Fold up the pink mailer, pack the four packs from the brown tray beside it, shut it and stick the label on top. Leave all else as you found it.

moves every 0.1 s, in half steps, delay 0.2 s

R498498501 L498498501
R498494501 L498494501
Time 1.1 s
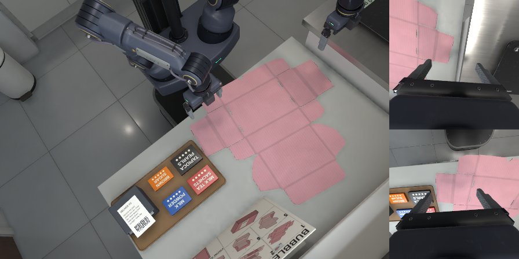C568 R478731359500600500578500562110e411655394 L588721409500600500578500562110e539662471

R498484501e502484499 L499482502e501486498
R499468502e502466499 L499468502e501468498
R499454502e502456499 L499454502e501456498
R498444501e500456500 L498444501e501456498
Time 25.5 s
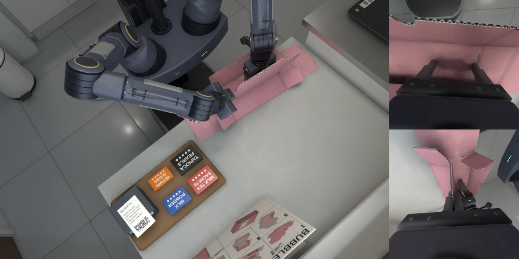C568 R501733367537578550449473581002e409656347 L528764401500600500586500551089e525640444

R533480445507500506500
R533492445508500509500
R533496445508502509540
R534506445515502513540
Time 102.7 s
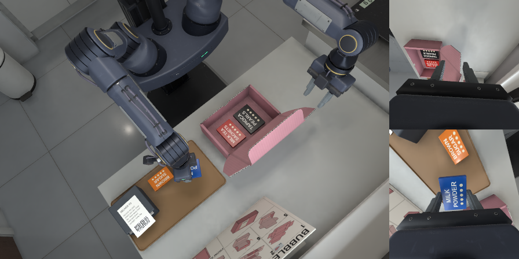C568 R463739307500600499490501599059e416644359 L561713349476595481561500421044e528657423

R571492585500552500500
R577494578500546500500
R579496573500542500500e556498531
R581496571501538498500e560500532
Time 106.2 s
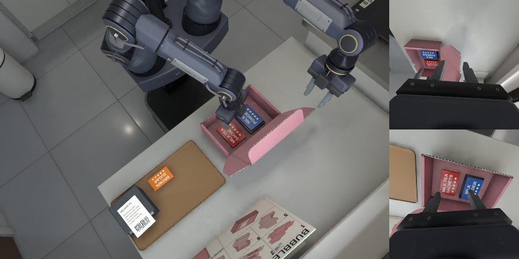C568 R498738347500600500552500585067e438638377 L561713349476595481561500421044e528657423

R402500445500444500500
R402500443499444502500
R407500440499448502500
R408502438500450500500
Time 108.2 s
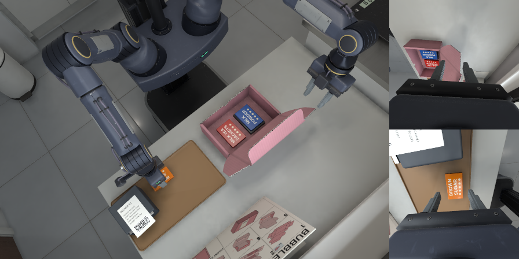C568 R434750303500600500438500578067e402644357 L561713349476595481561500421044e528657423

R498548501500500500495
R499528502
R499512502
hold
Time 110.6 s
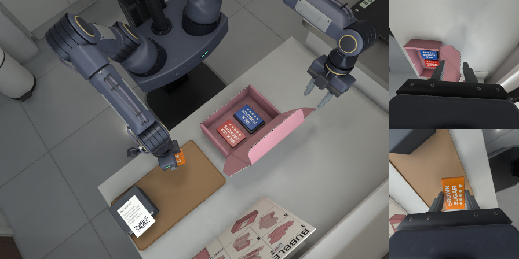C568 R451739316500600500476500597049e407638365 L561713349476595481561500421044e528657423

R588490563500564500500e560494522
R590492557500564500500
R593492552501566498500
R594494548501566498500
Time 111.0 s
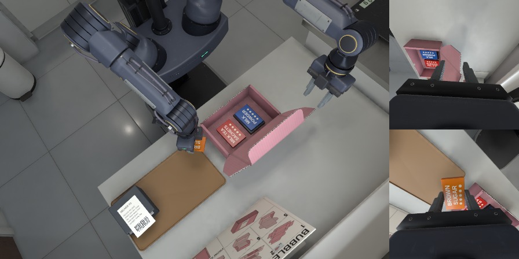C568 R469738329499600500521500598049e417636370 L561713349476595481561500421044e528657423

R595498546500566500500
R592510543500564500500
R577540537499552498500
R555568526499534498500
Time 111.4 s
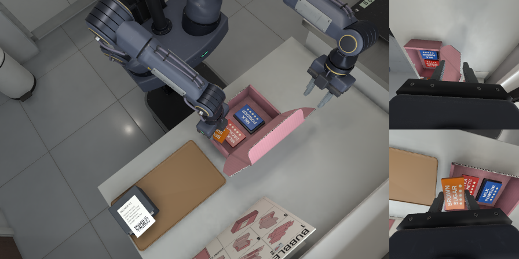C568 R488737339499600500563500578049e431637374 L561713349476595481561500421044e528657423

R529582515500518500500
R512582508
R501562504
R497540503
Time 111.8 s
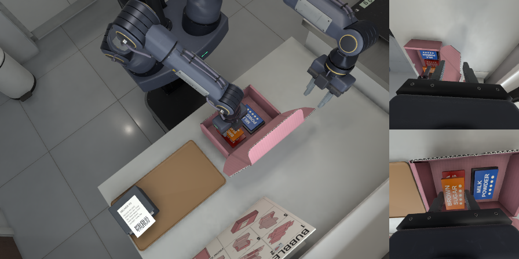C568 R499751343499600500579501562049e445643375 L561713349476595481561500421044e528657423

R498516501
R498508499498500499518
hold
R498500501
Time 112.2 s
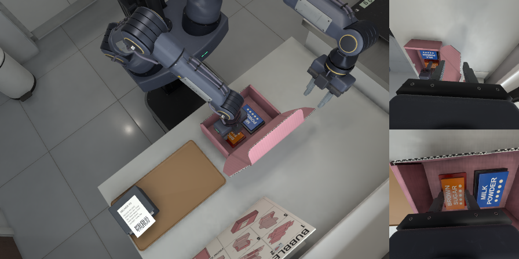C568 R499759344500600500578500562049e449647373 L561713349476595481561500421044e528657423

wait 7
R498500499
hold
hold
hold
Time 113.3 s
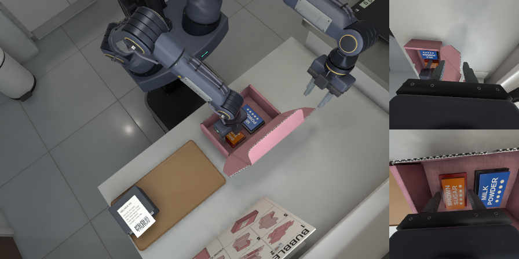C568 R499759343500600499579501562067e449647373 L561713349476595481561500421044e528657423

R499454502501500498495
R498410499501498498500
R490386493501488498500
R478396483499476496495
R464410467498458491500
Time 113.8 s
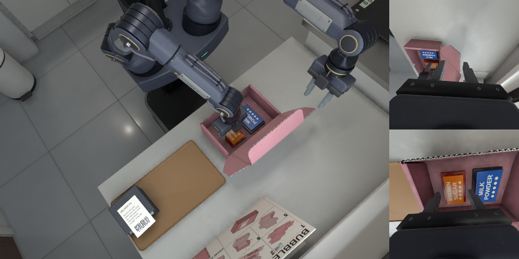C568 R499751343501600500578500562063e445643375 L561713349476595481561500421044e528657423

R451426455499444487495
R445440447500434485500
R443448446500432485495
R445450447498430485500
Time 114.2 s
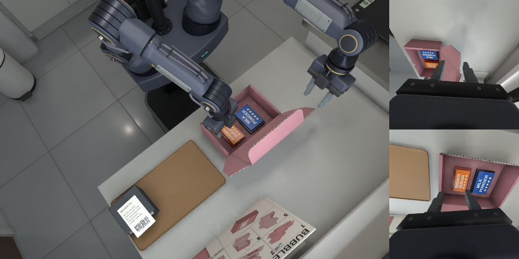C568 R492732337506600500558497581053e430636374 L561713349476595481561500421044e528657423

R449452446498430485496
R465456440498430485500
R486460432498432485500
R518470424498434485500
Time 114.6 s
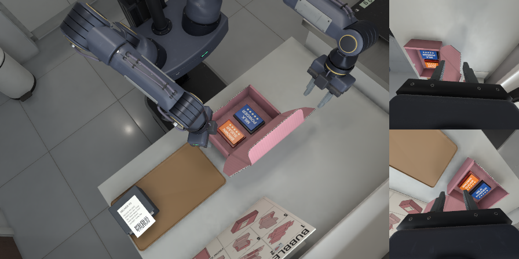C568 R481722325516599505512493599044e415636370 L561713349476595481561500421044e528657423

R544478419498438487500 L499502502
R558486421497444489500 L499514502
R561488426497450489500 L501526504500498500500
R552502444498460491500 L501524504
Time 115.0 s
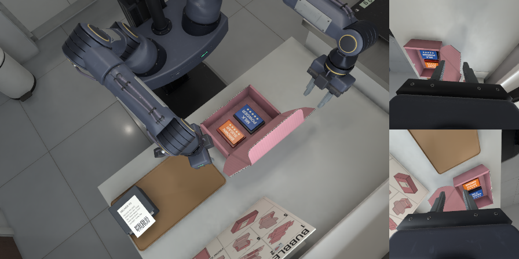C568 R483715310522597513466495594044e417644359 L561713349476595481561500421044e528657423

R542518464498472493500 L499510504
R528522483499484496500
R514510496499494498500
hold
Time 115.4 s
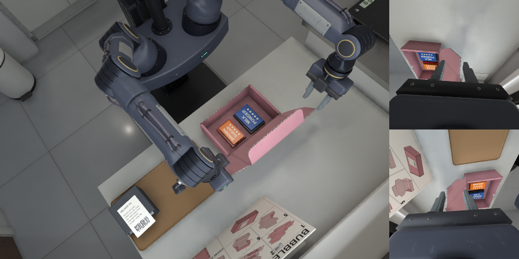C568 R494715297524595519440499580044e430660348 L562717349476595480562500422044e528656424

hold
hold
hold
hold
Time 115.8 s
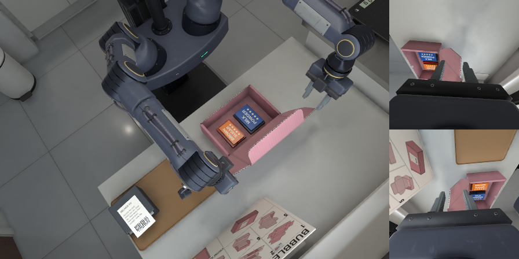C568 R495717297524595519438500578044e432663347 L561717349476595480562500422044e528656424

hold
R499498504
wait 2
R501504504 L498504501
R505524510 L492524500
R510542517500500500478 L485540500502500501478
R500528523 L481526509
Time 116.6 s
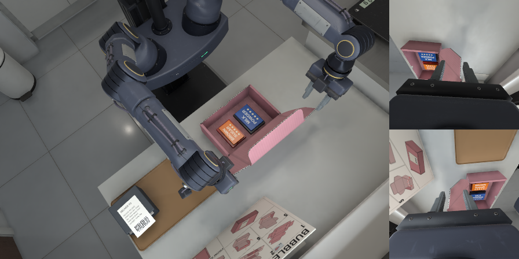C568 R496718297524595519438500578044e432663347 L561718349476595480562500422044e528656424

R486498527500498500460 L479498521500500500460
R473476536500500500460 L469480537500500500464
R466474544500500500461 L462478545
R463480550 L461482549
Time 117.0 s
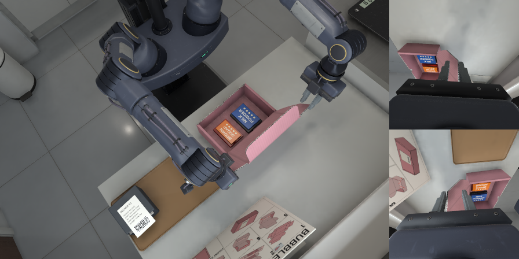C568 R495721301524595519438500578031e429660348 L558721351476595481562500422014e527654425

R463488548500502500500 L463490548500498500500
R470494539500518500500 L470498539500480500500
R479498529500538500500 L475504528502462501500
R482500532500556500500 L472506525502444501500
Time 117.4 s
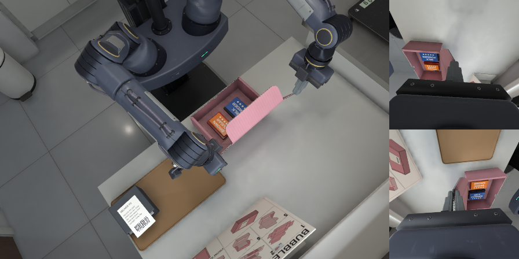C568 R488718310524595519439500579004e420650354 L550718360476595480564500423000e522643434

R485502539501568498500 L465504527502432501500e448460535
R486504548501574498500 L457502527500426500500e438460534
R487506546501576498500 L460500524500426500500
R493504546499578498500 L461500518498424499500
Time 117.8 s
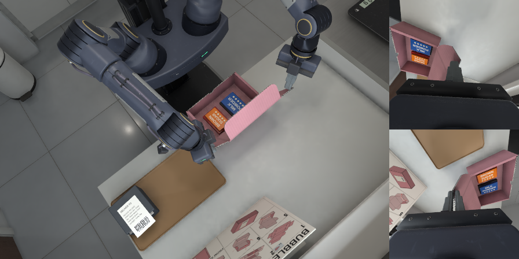C568 R484718317530595507475500597005e413640362 L545719365486595473589500454000e515635442

R496502543497574497500 L463502514496428499500
R499504546495572494500 L457502511495428496500
R500506542494566492500 L461504512493434496500
R503510540493562490500 L462506508489438495500e417490499
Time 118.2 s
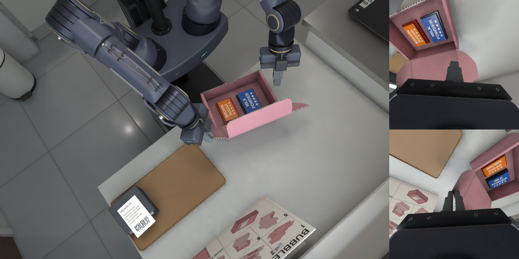C568 R483719326531595490528501596005e408632374 L536719369503595468600499506000e502629448

R506510537491558489500 L465508507487442496500e412498493
R507510535491552487500e516484544 L467508505487450496500
R504508528491544487500 L474508505487458496500
R503504518496526493500 L487504502490476497500
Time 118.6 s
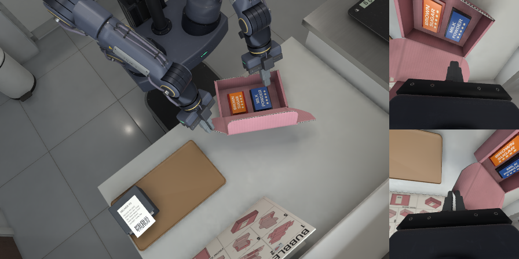C568 R483720333530591472565502576006e408628384 L529721370520592465588498547000e486627449

hold
L499498502
R502500501 L498498501500500500500
R502500501498500499500
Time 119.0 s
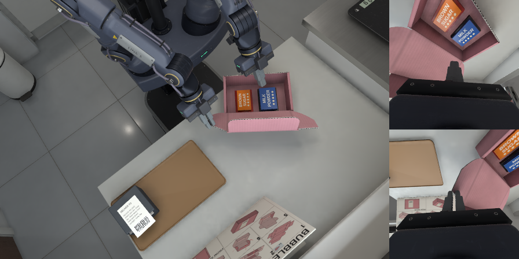C568 R484721336529589466576500565006e410626389 L527722370527589464580500559000e476628448

L499500502
hold
R499500502500502500524 L503502503500502500530
L519508506500514500500
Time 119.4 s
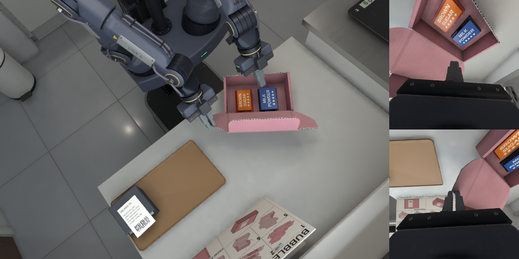C568 R484721336530589466576500566006e410626389 L526722370527589464580500560000e475628448

R497494503499500502538 L540516507500528500500
R486464506499494502500 L554520509500536500500
R469432506499486502500 L552520509500538500500
R456430479499466504500 L550520508500538500500
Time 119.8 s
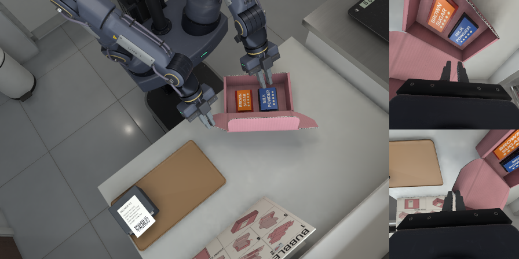C568 R483721336529589466575500566014e410626389 L532724371522589461587500549022e483627449

R451450446500446506500e446510478 L548522508500536500500
R448466420502434509500e469516464 L551528504500536500500
R448470414502432509500e491516458 L544532505500534500500
R450474419500432506500 L538536505500530500500
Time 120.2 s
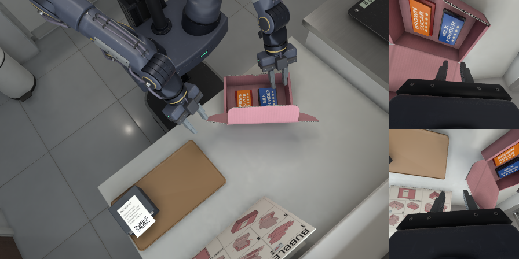C568 R475709330535590475554502584044e397626389 L542729372511590457597499524030e502628451

R450474421500434506500 L536540504500528500500
R455480431500442506500 L529540502500522500500
R467484447500454506500 L520530502500516500500
R479490471499474504500 L510516503500510500500
